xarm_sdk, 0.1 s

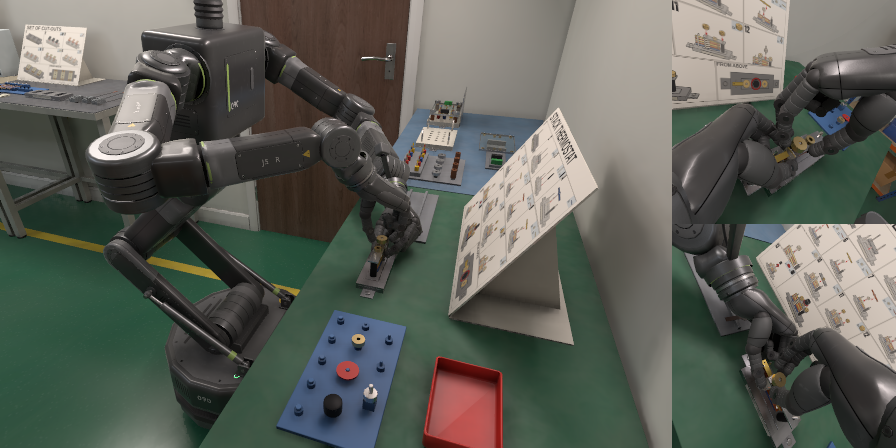R 509 -270 70, -1 -1 -100, 83 56 -2, 23, tips 15 28 124, 24 66 125, 7 66 126, -10 40 66, -22 39 59. L 514 -266 34, -32 -82 -47, -93 36 0, 6, tips 16 -32 124, 16 -61 125, 7 -44 65, -10 -42 57, -21 -41 52. Base. Camera 627 -962 491, -25 83 -50, 95 30 1
right.set_servo_cartesian([508.9, -270.2, 69.6, -179.0, 0.1, 123.9])
right.set_gripper_position(205)
right.move_thumb(15.0, 27.8, 124.4)
right.move_index(23.9, 66.0, 125.4)
right.move_middle(6.9, 66.0, 125.6)
right.move_ring(-9.5, 40.5, 66.0)
right.move_little(-21.6, 39.2, 59.0)
left.set_servo_cartesian([513.6, -265.8, 33.9, -179.7, -62.0, -111.3])
left.set_gripper_position(50)
left.move_thumb(15.7, -31.6, 124.3)
left.move_index(15.5, -60.6, 125.2)
left.move_middle(6.7, -44.1, 64.7)
left.move_ring(-10.0, -42.4, 57.4)
left.move_little(-21.5, -40.9, 52.3)
base.move(0.0, 0.0, 0.0)

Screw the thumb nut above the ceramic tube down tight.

right.set_servo_cartesian([510.7, -270.2, 68.1, -180.0, -0.2, 145.4])
right.set_gripper_position(152)
right.move_thumb(15.0, 31.8, 124.4)
right.move_index(23.9, 62.0, 125.4)
right.move_middle(5.9, 61.0, 125.6)
right.move_ring(-9.5, 40.6, 66.0)
right.move_little(-21.1, 38.9, 58.5)
left.set_servo_cartesian([514.4, -265.2, 34.5, -179.7, -62.0, -111.4])
left.set_gripper_position(0)
left.move_thumb(16.1, -39.8, 122.3)
left.move_index(15.7, -56.5, 123.6)
left.move_middle(6.6, -44.2, 64.7)
left.move_ring(-10.1, -42.6, 57.3)
left.move_little(-21.1, -40.9, 52.3)
base.move(-0.1, 0.1, 0.0)
